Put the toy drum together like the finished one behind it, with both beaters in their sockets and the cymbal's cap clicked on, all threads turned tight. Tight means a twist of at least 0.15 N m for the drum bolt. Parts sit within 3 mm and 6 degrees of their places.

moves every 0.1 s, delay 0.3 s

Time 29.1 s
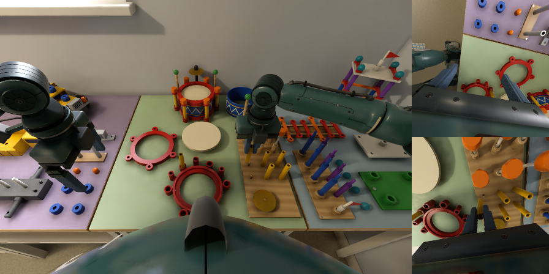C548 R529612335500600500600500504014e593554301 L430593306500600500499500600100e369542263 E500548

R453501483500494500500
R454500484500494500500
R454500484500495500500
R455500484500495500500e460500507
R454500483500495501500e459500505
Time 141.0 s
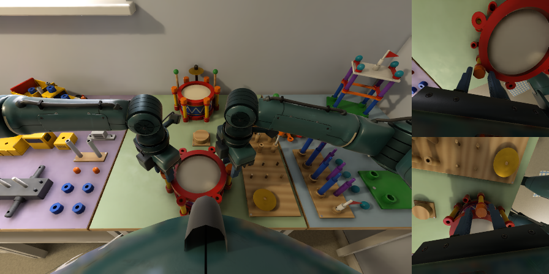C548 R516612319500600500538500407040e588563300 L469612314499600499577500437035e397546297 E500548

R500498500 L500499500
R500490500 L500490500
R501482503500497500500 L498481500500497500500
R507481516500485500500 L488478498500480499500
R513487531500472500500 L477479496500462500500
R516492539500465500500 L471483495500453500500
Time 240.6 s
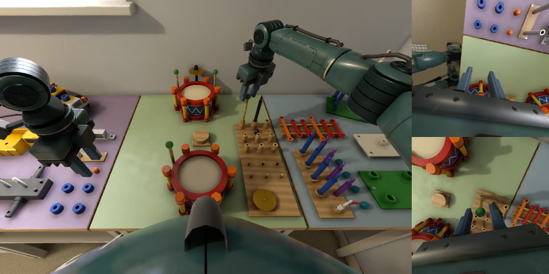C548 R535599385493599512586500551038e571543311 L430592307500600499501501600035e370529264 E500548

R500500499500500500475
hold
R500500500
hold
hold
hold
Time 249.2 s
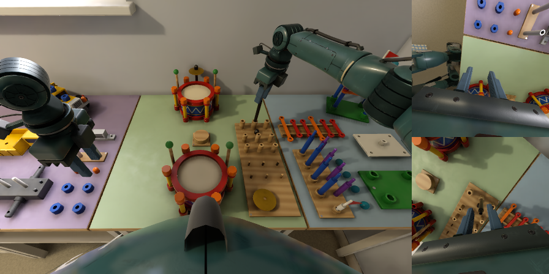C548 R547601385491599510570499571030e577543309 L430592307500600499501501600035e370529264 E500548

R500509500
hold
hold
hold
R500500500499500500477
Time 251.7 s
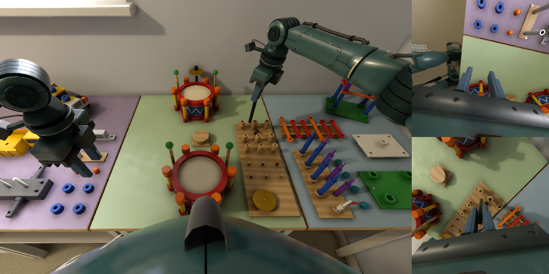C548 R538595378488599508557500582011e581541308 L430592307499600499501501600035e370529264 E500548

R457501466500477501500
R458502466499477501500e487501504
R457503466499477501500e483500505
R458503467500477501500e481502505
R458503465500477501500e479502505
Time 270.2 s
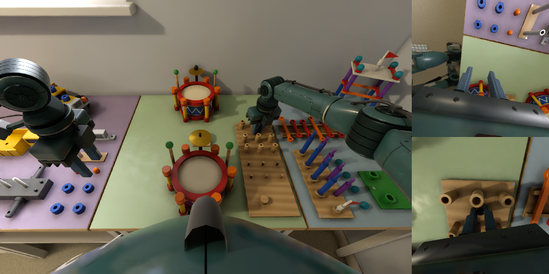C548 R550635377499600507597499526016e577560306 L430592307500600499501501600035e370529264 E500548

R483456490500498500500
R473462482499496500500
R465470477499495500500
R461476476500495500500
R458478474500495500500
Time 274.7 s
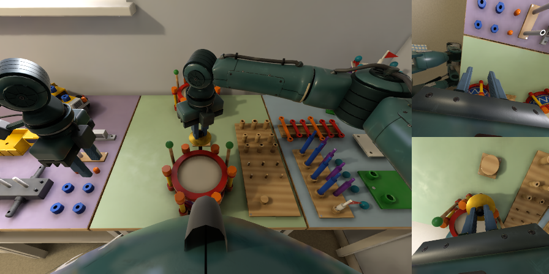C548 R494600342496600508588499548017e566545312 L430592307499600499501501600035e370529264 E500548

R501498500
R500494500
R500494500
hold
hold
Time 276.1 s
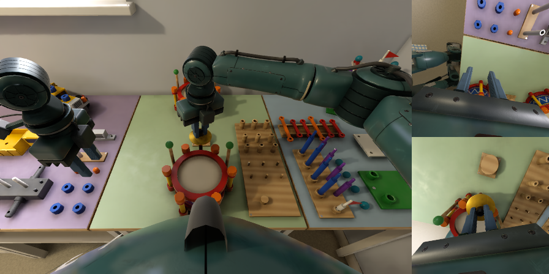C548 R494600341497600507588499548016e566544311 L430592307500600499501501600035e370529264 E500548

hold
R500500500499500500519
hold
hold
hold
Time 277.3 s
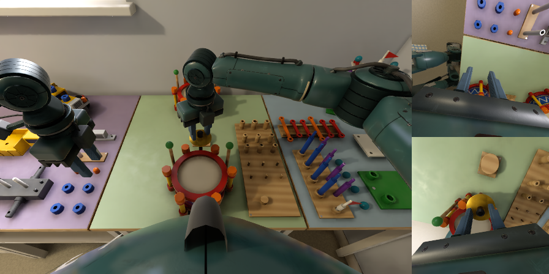C548 R494600341497600506588499548035e565544311 L430592307500600499501501600035e370529264 E500548

R546494479499481499500e546496488
R548498477499480499500e547497484
R550500476499479498500e548496480
R550500477499479498500
R549499477498479498500
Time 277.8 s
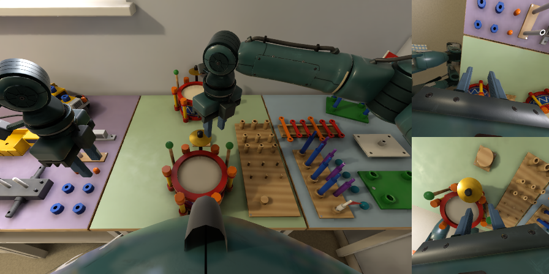C548 R507591335497600506577498564035e579540309 L430592307500600499501501600035e370529264 E500548

R549500476498478498500
R550500476499478499500
R549500477499479499500
R549500477499480498500
R549500478499480498500
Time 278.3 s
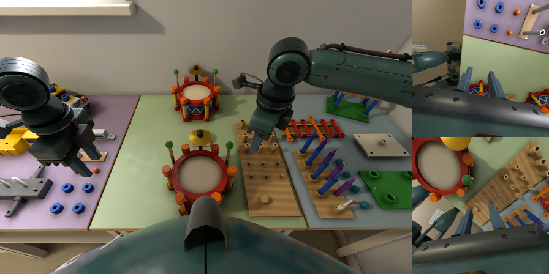C548 R534590323498600503546498589035e604539295 L430592307500600499501501600035e370529264 E500548

R546503479499480498500e529496454
R541507481499482498500
R524505489499490499500
R508502496
hold
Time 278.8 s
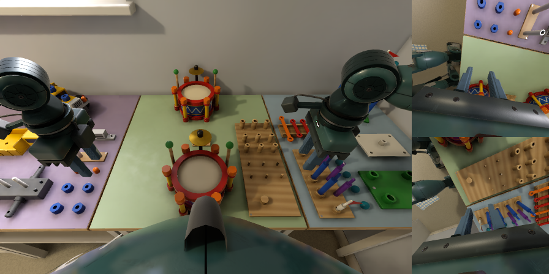C548 R560590310500600502510498600035e624539271 L430592307500600499501501600035e370529264 E500548

hold
hold
hold
hold
hold
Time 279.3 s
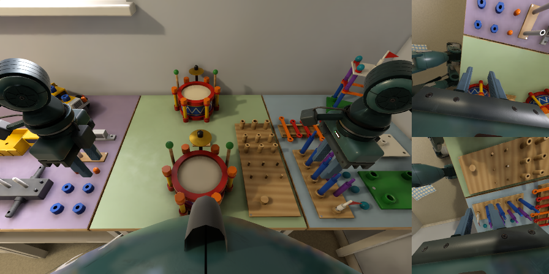C548 R566592307500600501501499600035e627538264 L430592307500600499501501600035e370529264 E500548

hold
hold
hold
hold
hold
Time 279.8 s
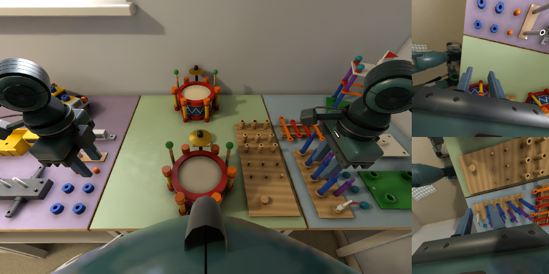C548 R566592307500600501501499600035e627539265 L430592307500600499501501600035e370529264 E500548

hold
hold
hold
hold
hold
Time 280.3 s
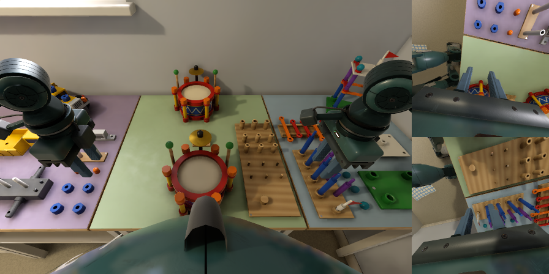C548 R566592307500600501501499600035e627538265 L430592307500600499501501600035e370529264 E500548

done
